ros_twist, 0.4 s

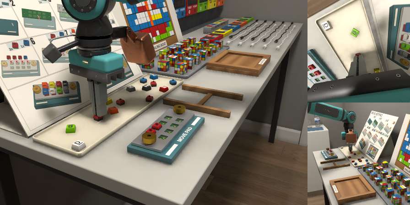R 554 574 27, 0 0 -100, 96 27 0, 3. Camera 20 819 293, 74 -54 -40, -59 -81 -1

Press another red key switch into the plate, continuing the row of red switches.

twist: {linear: {x: -0.036, y: -0.025, z: 0.075}, angular: {x: 0.00, y: 0.00, z: 0.05}}
gripper: {position: 0.000}
